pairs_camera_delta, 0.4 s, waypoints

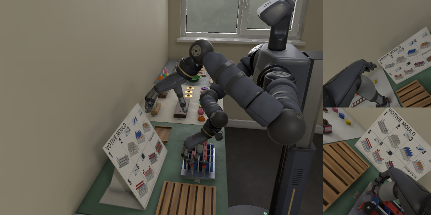R 135 234 1238, 0 92 40, -100 1 -1, 0, tips 28 52 116, 23 57 123, 6 62 125, -10 43 56, -22 41 51. L 18 2 940, 1 91 42, 98 6 -16, 96, tips 15 12 123, 21 -106 124, 4 -106 125, -13 -107 122, -28 -104 102. Base. Camera 813, -1 -91 -41

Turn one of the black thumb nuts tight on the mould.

R: position x=+5 y=-5 z=+5 rotation rx=+0.5 ry=+0.5 rz=-0.1 grip=+1 thumb thumb_x=-6 thumb_y=+9 thumb_z=-4 index index_x=-2 index_y=-12 index_z=-4 middle middle_x=+0 middle_y=-17 middle_z=-7 ring ring_x=+0 ring_y=+0 ring_z=+0 little little_x=+1 little_y=-1 little_z=+1 | L: position x=+2 y=-4 z=+2 rotation rx=-0.2 ry=-0.1 rz=+0.1 | base forward=+0 left=+0 turn_left=+0.0
